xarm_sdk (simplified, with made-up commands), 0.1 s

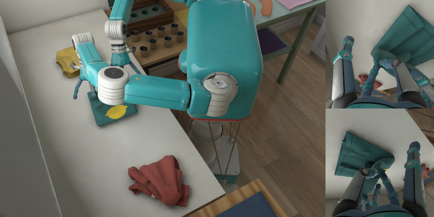R 394 32 891, -10 37 -92, -25 89 39, 0, tips 0 -6 122, 82 0 119, 0 8 123, -75 0 122. L 502 114 889, -9 35 -93, 26 -90 -36, 0, tips 0 8 122, 75 0 122, 0 -5 125, -76 0 122. Base. Camera 184 876 1799, 3 -61 -79, -100 -6 1
right.set_servo_cartesian([393.8, 31.8, 890.9, 157.3, 0.0, -164.4])
right.set_gripper_position(2)
right.move_thumb(0.0, -6.2, 122.0)
right.move_index(82.3, 0.0, 119.2)
right.move_middle(0.0, 7.5, 123.2)
right.move_ring(-74.8, 0.0, 121.6)
left.set_servo_cartesian([502.5, 114.0, 888.5, -158.7, -0.4, 15.9])
left.set_gripper_position(0)
left.move_thumb(0.0, 7.6, 121.7)
left.move_index(75.0, 0.0, 122.2)
left.move_middle(0.0, -5.2, 125.2)
left.move_ring(-75.8, 0.0, 121.9)
base.move(0.0, 0.0, 0.0)

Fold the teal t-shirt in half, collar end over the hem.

right.set_servo_cartesian([402.7, 14.5, 877.6, 155.8, 0.3, -163.9])
right.set_gripper_position(1)
right.move_thumb(0.0, 15.6, 105.6)
right.move_index(85.3, 0.0, 117.0)
right.move_middle(0.0, -25.3, 94.5)
right.move_ring(-75.5, 0.0, 121.7)
left.set_servo_cartesian([511.3, 98.6, 876.0, -157.8, -0.6, 16.4])
left.move_thumb(0.0, -14.3, 105.5)
left.move_index(74.9, 0.0, 122.3)
left.move_middle(0.0, 31.6, 91.8)
left.move_ring(-76.5, 0.0, 121.6)
